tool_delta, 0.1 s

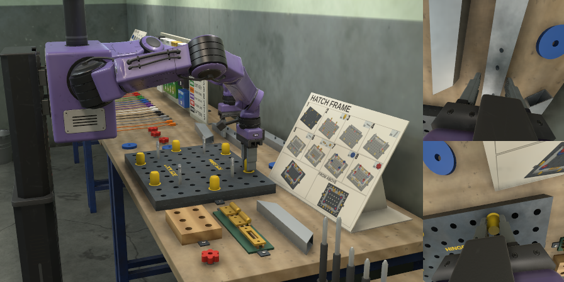R 110 512 1520, 0 100 0, 33 0 -94, 27. L 72 538 1995, 0 100 0, 95 0 32, 55. Base. Camera 1384, 0 27 96, 100 1 0

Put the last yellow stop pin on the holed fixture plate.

R500500504500500500491 L500500504 B500500500
